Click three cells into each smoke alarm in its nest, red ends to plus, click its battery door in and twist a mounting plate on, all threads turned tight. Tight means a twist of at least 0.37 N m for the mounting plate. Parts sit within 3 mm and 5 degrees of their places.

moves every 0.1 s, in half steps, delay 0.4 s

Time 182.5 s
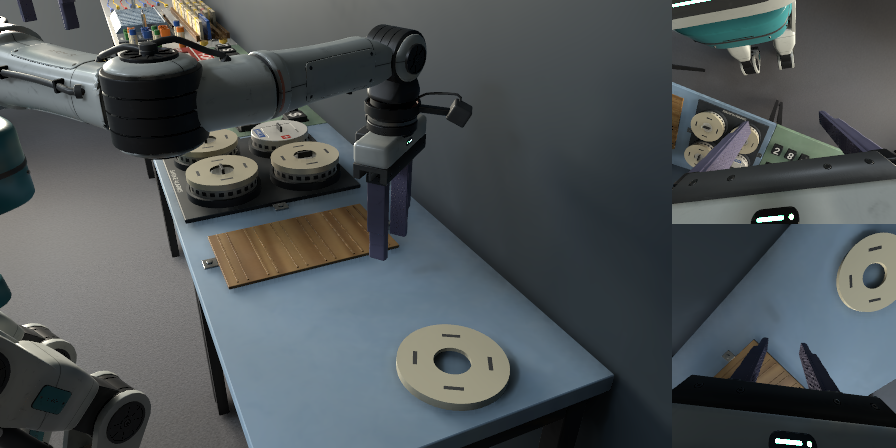C530 R518612419500600500456500410058e458542374 L368553524500600500419500559128e302501556

R537510408498476499500
R531510425498480499500
R523506446499484497500
R512504472
R503502490498498499500
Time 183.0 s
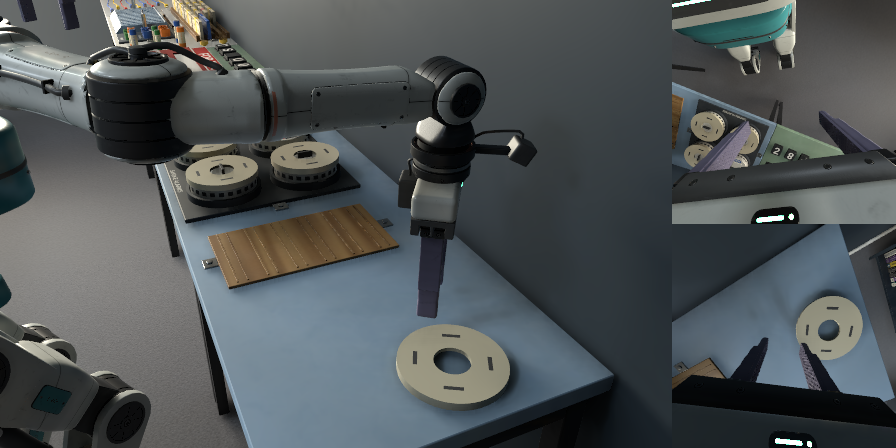C530 R529615392499600500479500402058e457542373 L368553523500600500419500559128e302501556

hold
hold
hold
hold
R500518500
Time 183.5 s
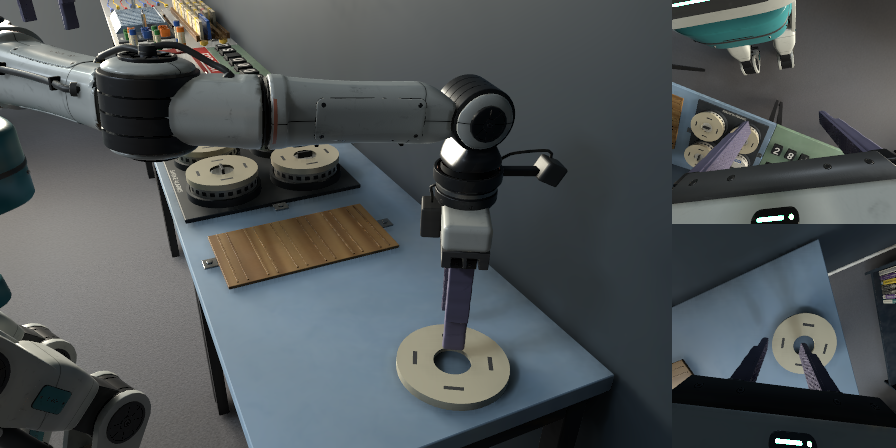C530 R532616385500600500486500401058e458542374 L368553524500600500419500559128e303501556

R498534499
R500528500
R500512500
R500504500
hold
hold
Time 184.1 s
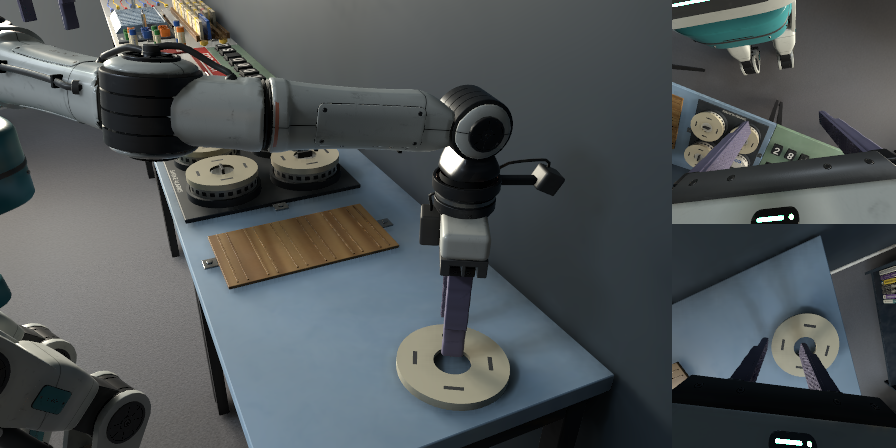C530 R532621385500600500486500401058e458542375 L368553524500600500419500559128e303501556

R499500502500500500495
hold
hold
hold
R501500498500500500495
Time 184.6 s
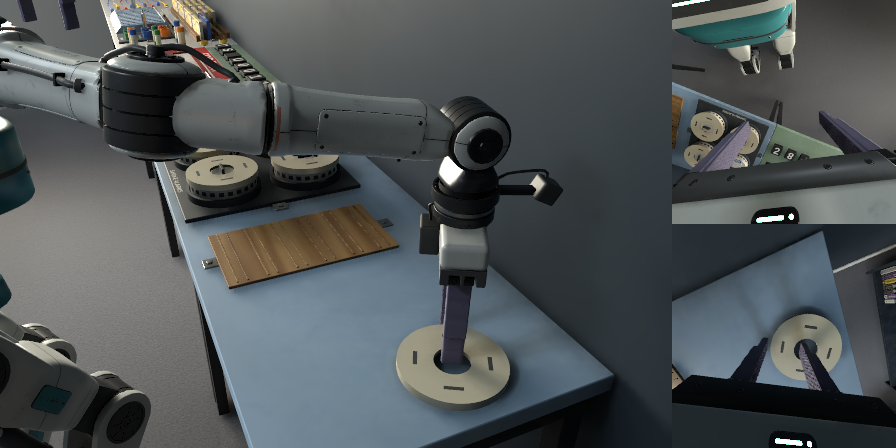C530 R532622385500600500486500401058e458542375 L368553524500600500419500559128e303501556

hold
R500500500500500500495
hold
R500500500500500500495
hold
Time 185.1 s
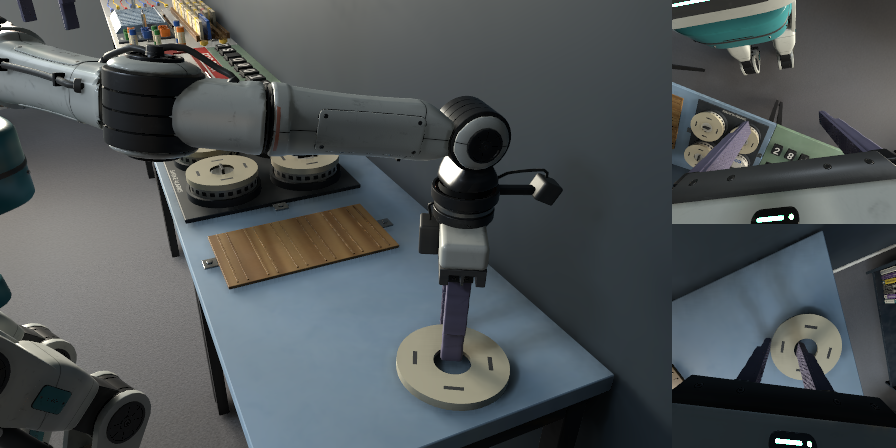C530 R532622385500600500486500401048e458542375 L368553524500600500419500559128e303501556

R499496502500498500495
R497478510500496500500
R489460522500492500500
R475464550500480500500
R461480577500468500500
R456488590499464502500
R453488593501464503500
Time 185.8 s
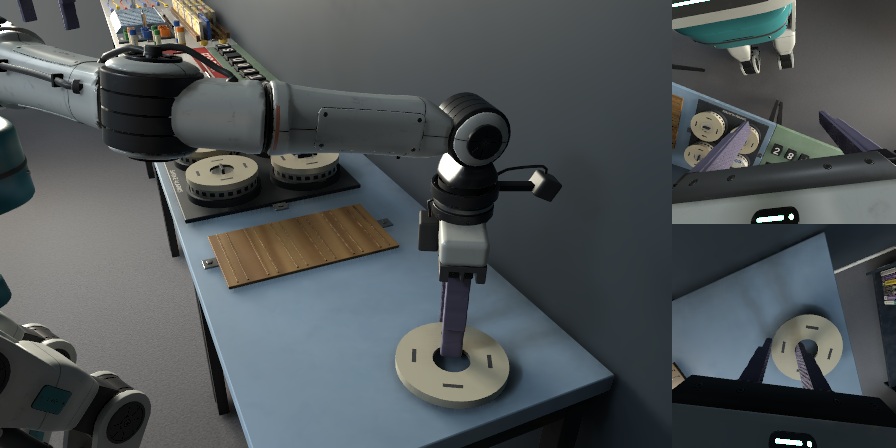C530 R531618386500600500488500401045e457542373 L369553524500600500419500559128e303501556

R453488593502464501500
R455488592502464501500
R456488593501462503500
R456488593501462503500
R455488592500464500500
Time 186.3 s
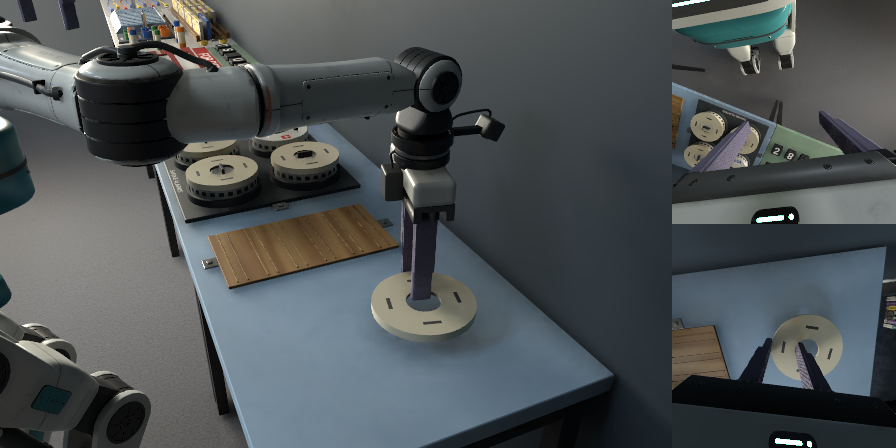C530 R521613408501600500519499402045e455541371 L368553524500600500419500559128e303501556

R455486592500464500500
R456488593502464501500
R456488593502462501504
R455488592500462500500
R455488592500464500500e527492556 Le500500500
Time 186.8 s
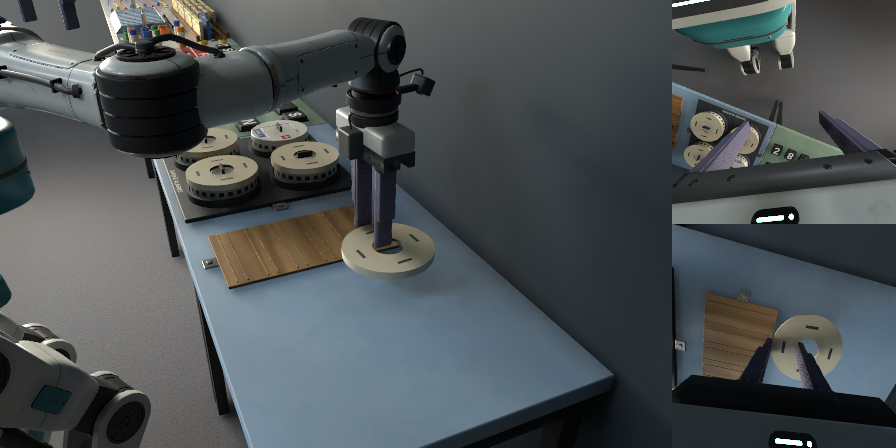C530 R508610434501600499552499415045e460541377 L368553524500600500419500559128e303501556

R455488592502464501500
R456486593502464501500
R455492592499464502500
R455494592500462500500
R456496593502462501500
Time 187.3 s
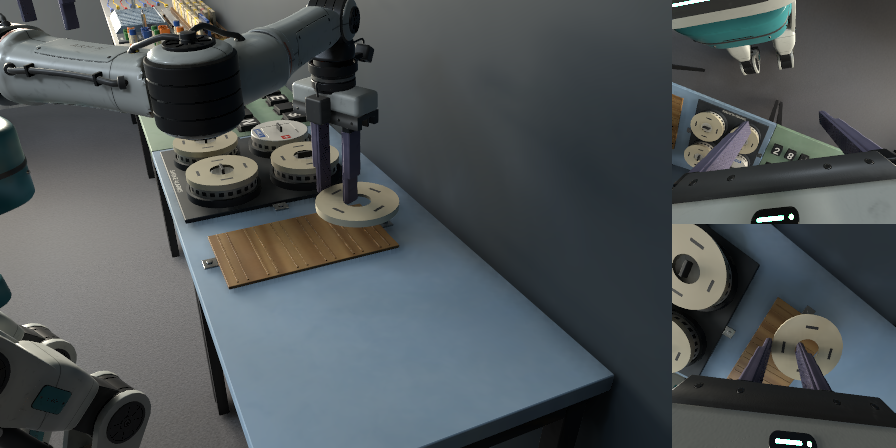C530 R495606459501600500579499438045e467540392 L368553524500600500419500559128e303501556

R457498591502464501500
R455500592501464498500
R455500592501464498500
R456500593500464500500e494494587
R456500593502464501500e489490589
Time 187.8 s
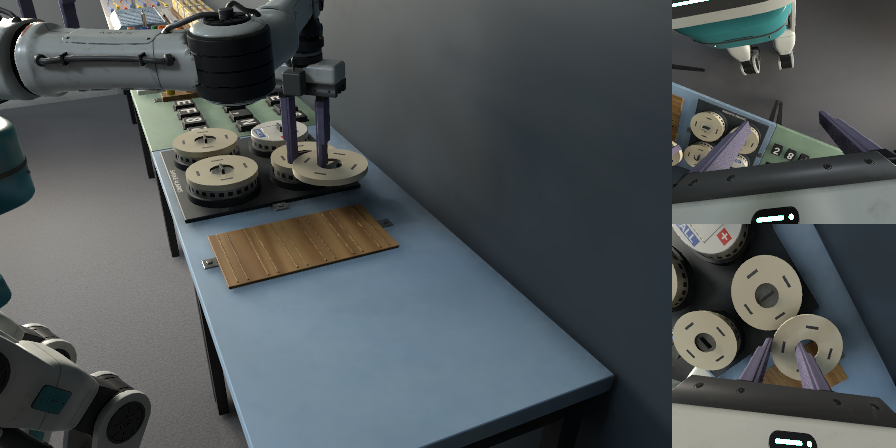C530 R483604485499600500595500470045e472540413 L368553524500600500419500559128e303501556

R456500593503464499500
R456500590501464498500
R456500590501462498500
R457500588502464501500
R465500574502472501500
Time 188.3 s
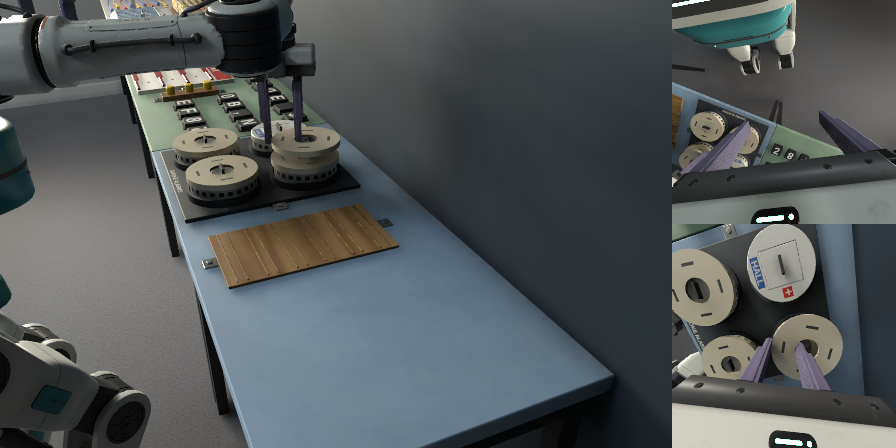C530 R470605510500600500600500505045e470539438 L368553524500600500419500559128e303501556

R474500555501480498500
R486500527501488498500
R496500507
hold
hold
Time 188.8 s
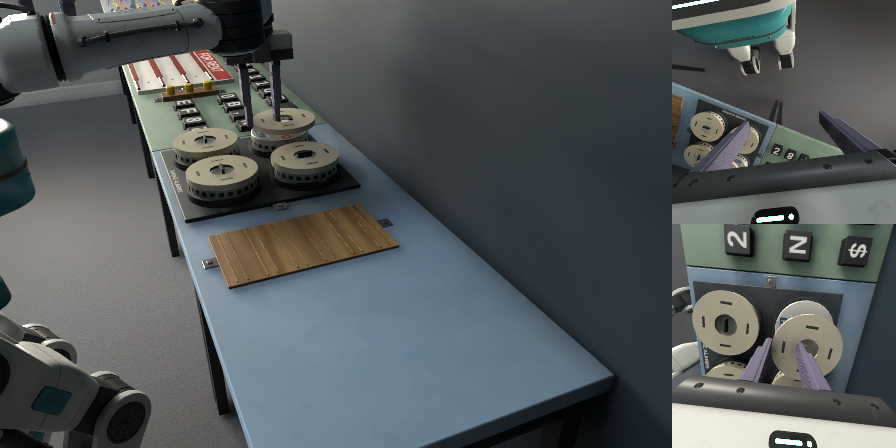C530 R459605533500600499594501535045e461539459 L368553524500600500419500559128e303501556

R500522500
R499542502
R499536502500498500500
R500518500500498500510
R500506500500500500506
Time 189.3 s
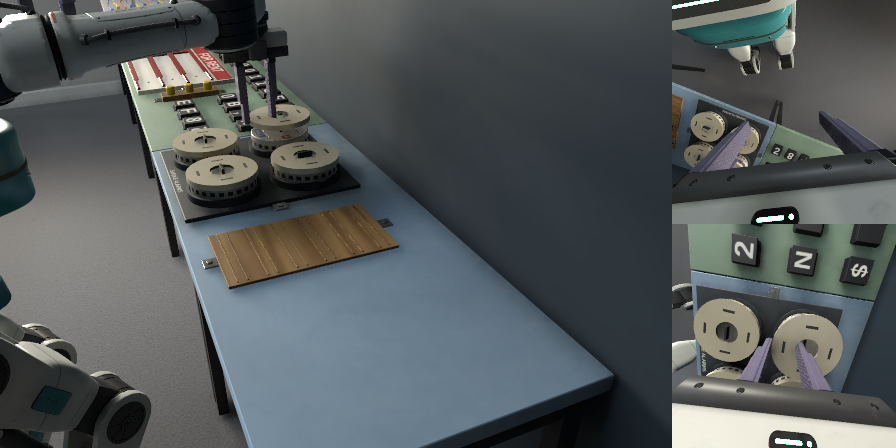C530 R458605535500600500592500539045e460540460 L368553524500600500419500559128e303501556

hold
R500502500
R500498500
R500484500
R503470502
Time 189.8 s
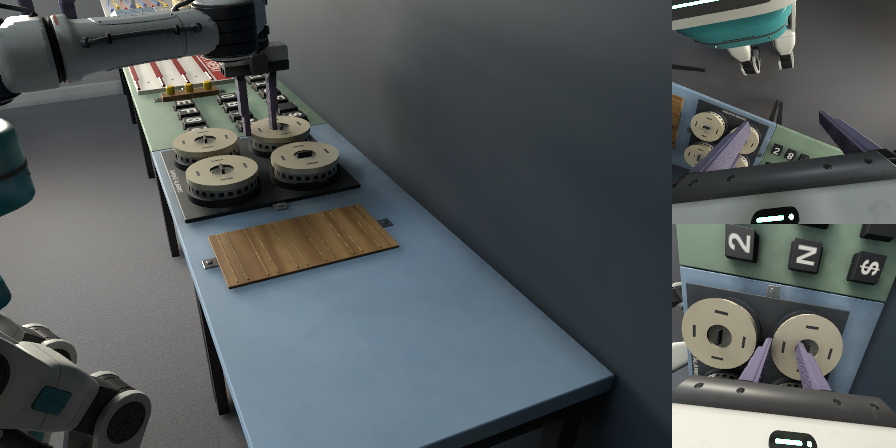C530 R458612535500600500592500539051e460543460 L368553523500600500419500559128e303501556

R523476509
R542492516500500500540
R545504518500500500540
R537508515501500498540
R521506508501500498540
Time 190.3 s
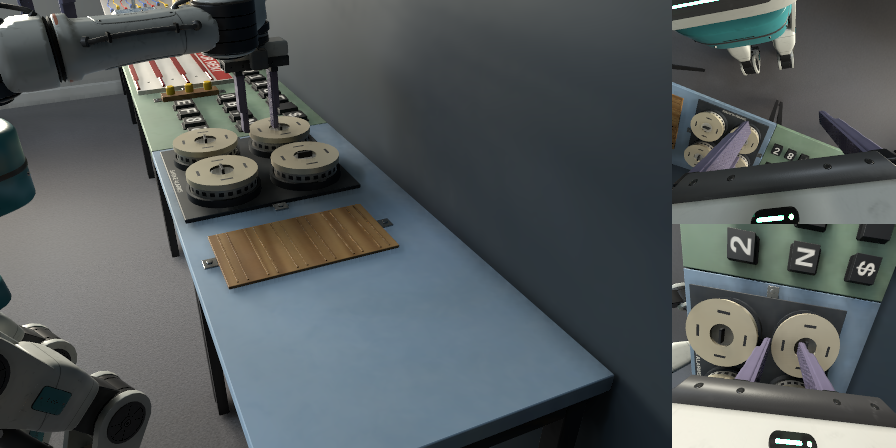C530 R459608536500600500592500539051e460541461 L368553524500600500419500559128e303501556

R507502504501500498524
hold
R500500500500500500500
hold
hold
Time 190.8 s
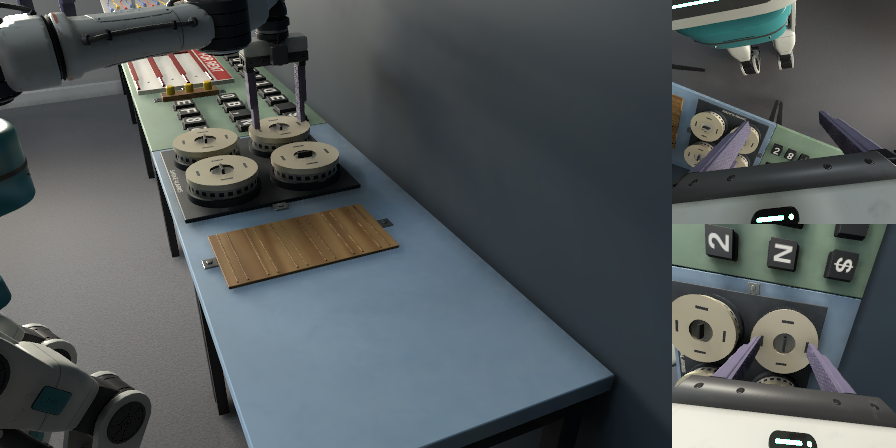C530 R468608539500600500592500539091e457541465 L368553524500600500419500559128e303501556

hold
R500508500
R500518500
R500526500
R500532500500504500500
R500534500500530500500
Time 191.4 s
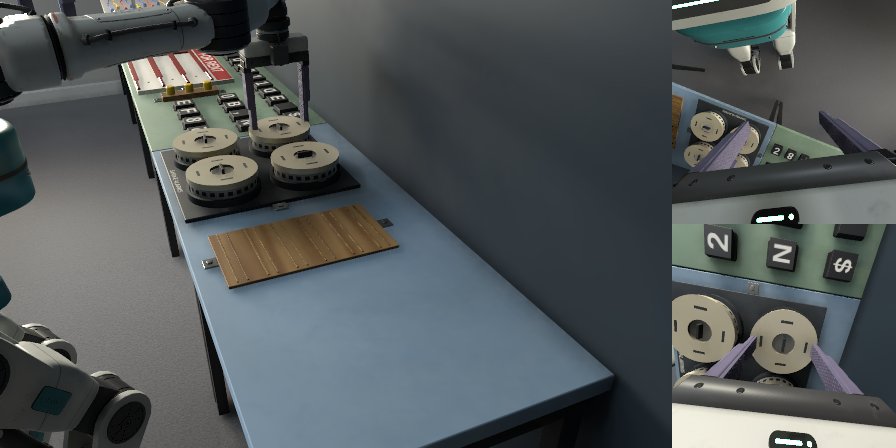C530 R468609539500600500592500539100e457541465 L368553524500600500419500559128e303501556

R500534500500558500500
R500534500500578500500
R500534500500590500500
R500534500500594500500
R500534500500592500500
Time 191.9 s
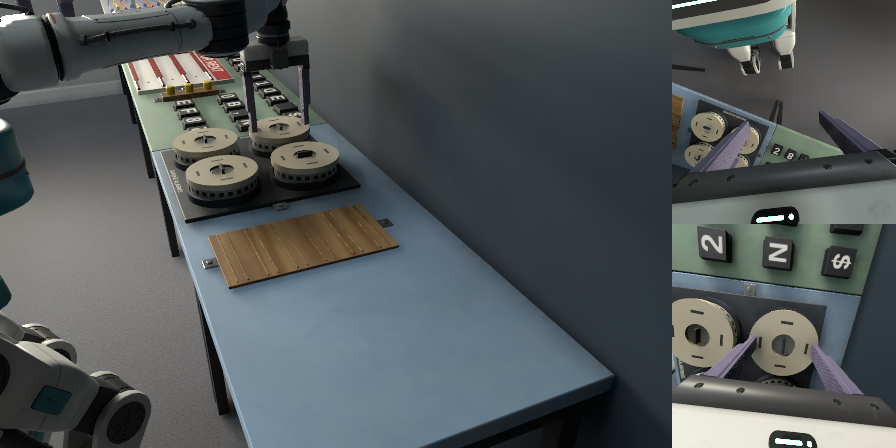C530 R468610539500600500597500524100e457542465 L368552523500600500419500559128e303501556

R502534501500586500500
R501534503500578500500
R501532503500568500500
R502534501500556500500
R502536501500542500500
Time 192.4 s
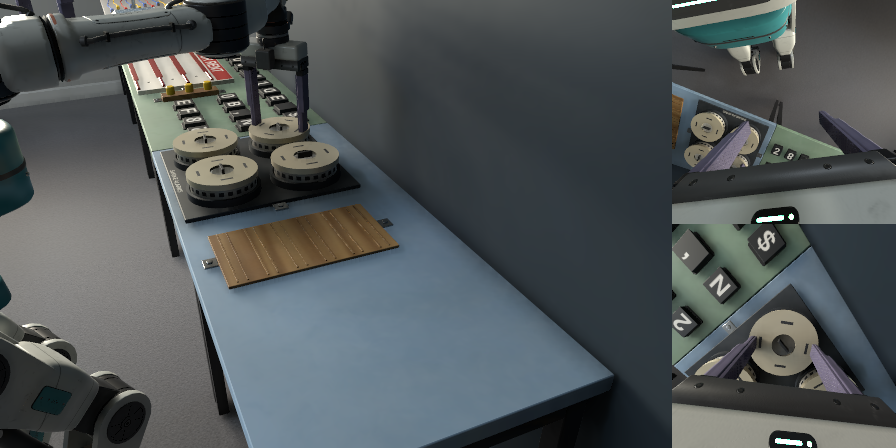C530 R468610539500600500583500445100e457543465 L368552523500600500419500559128e303501556

R502538501500532500500
R503540502500524500500
R503540502500516500500
R503540502500510500500
hold
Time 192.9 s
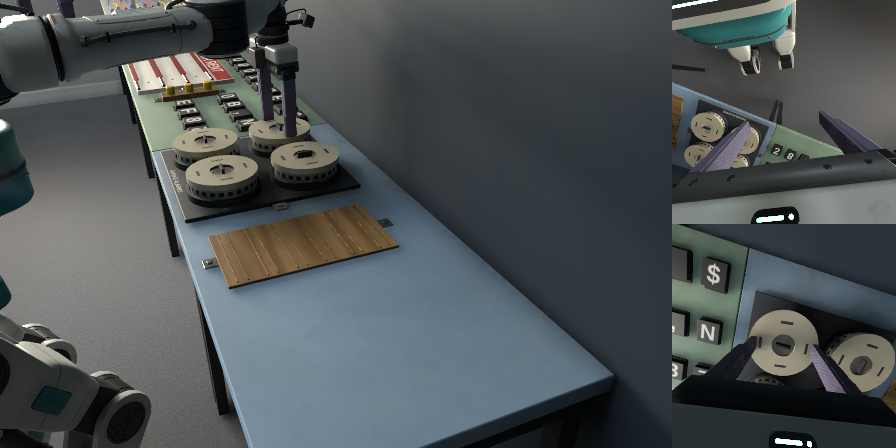C530 R467610539500600500545500411100e457543465 L368552523500600500419500559128e303501556

hold
R508540502
R511540504500504500500
R511540504500506500500
R511540502500508500500
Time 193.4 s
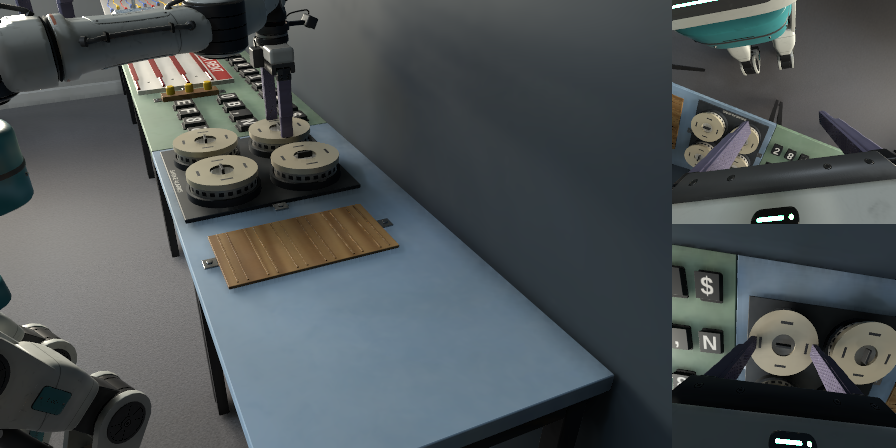C530 R467610539500600500537500407100e457543465 L368552523500600500419500559128e303501556

hold
hold
R511514502
R511486502
R506448501
R489414498501504498528
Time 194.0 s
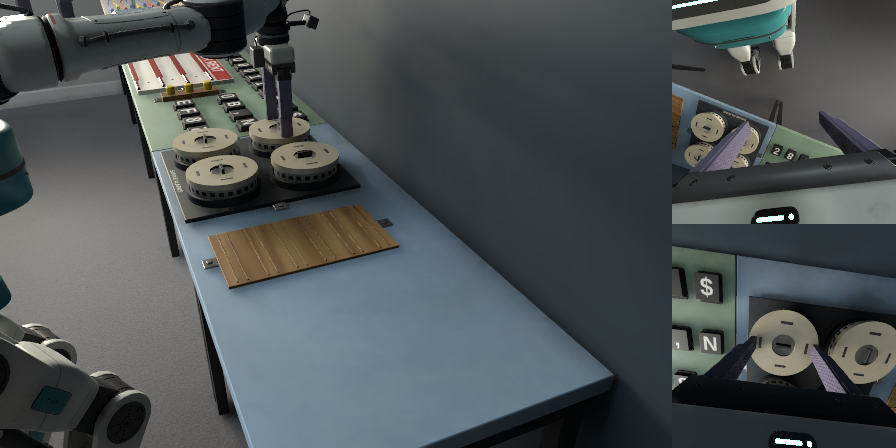C530 R467610539500600500536500407100e456543466 L368552523500600500419500559128e303501556

R474404489
R463412485500502500500
R463428485
R470446487
R484474492
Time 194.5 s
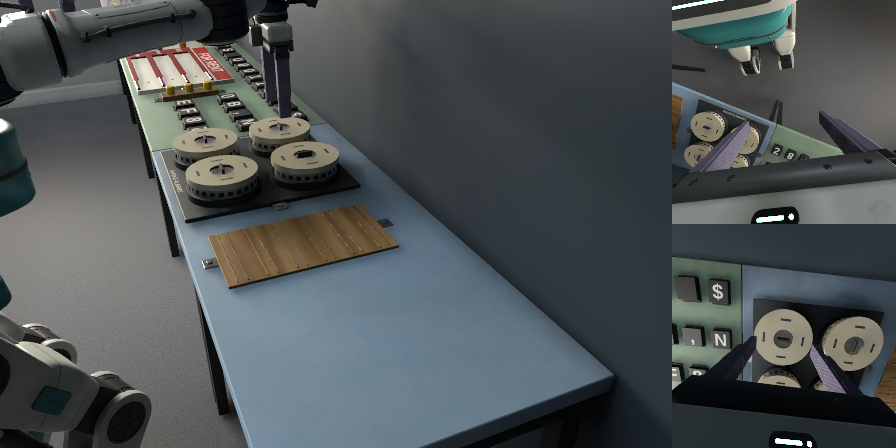C530 R466595539500600500533500406104e457535464 L368552523500600500419500559128e303501556

R494494499
hold
hold
hold
hold
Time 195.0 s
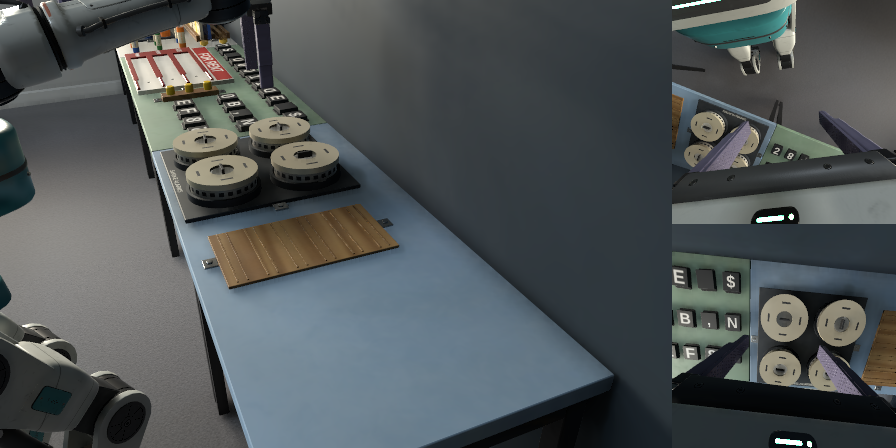C530 R460583536500600500532500405128e458530462 L368552524500600500419500559128e303501556

hold
R500502500
hold
hold
hold
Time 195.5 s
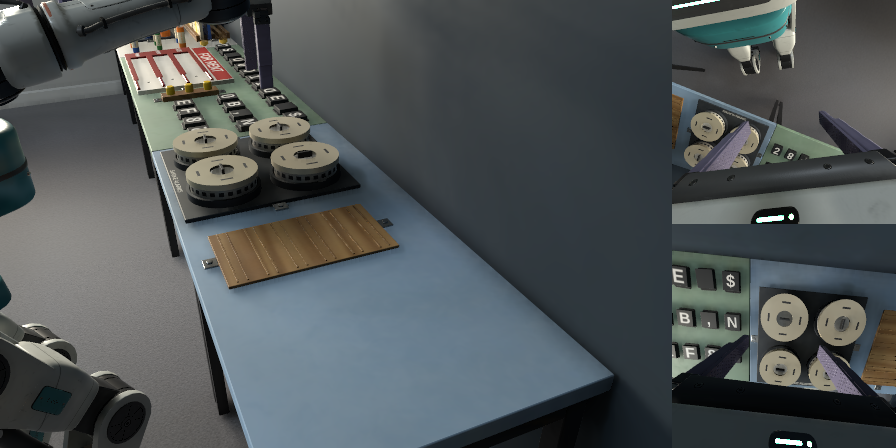C530 R460583536500600500532500405128e458530462 L368552524500600500419500559128e303501556

hold
hold
hold
hold
hold
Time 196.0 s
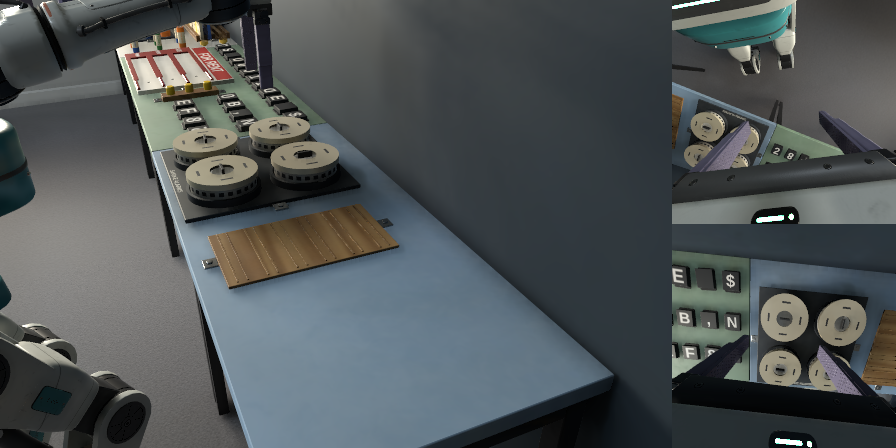C530 R460583536500600500532500405128e458530462 L368552524500600500419500559128e303501556

done
